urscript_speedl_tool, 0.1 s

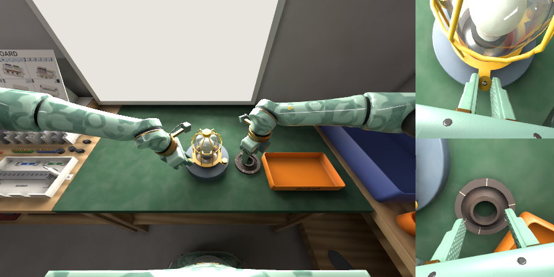R 170 466 316, 1 100 1, 76 -1 65, 60. L -75 456 288, 39 90 18, 41 0 -91, 19. Base. Head 0 49. Camera 526, 0 75 66, 100 0 0

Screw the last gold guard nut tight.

speedl(in_tool([0.000, 0.000, 0.000, 0.00, 0.00, 0.00]), a=5) # right
rq_move(115) # right
speedl(in_tool([0.005, -0.002, 0.003, -0.65, 0.01, 1.31]), a=5) # left
rq_move(255) # left
set_base([0.000, 0.000, 0.00])
set_head([0.00, 0.00])
